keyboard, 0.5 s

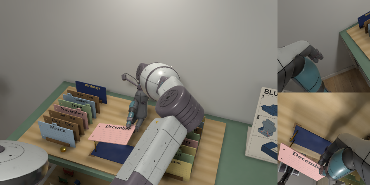R -33 855 896, -34 3 -94, 18 98 -3, 0, tips 21 49 153, 34 67 155, 9 68 154. L -709 742 991, 0 100 0, -21 0 -98, 119, tips 21 13 152, 30 -130 154, 6 -130 154. Base. Camera 985, 0 61 80, 100 -1 0

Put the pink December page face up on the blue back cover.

R> d4 f23 w3 l2
